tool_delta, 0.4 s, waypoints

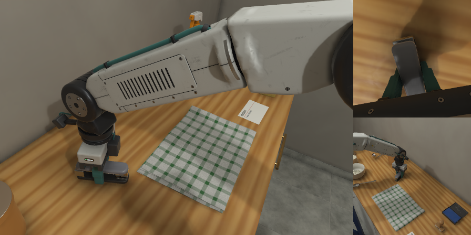R -129 496 387, 0 100 0, 5 0 100, 33. Camera 516, 7 62 78, 99 -10 0

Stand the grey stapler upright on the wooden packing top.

R458521467500499500493
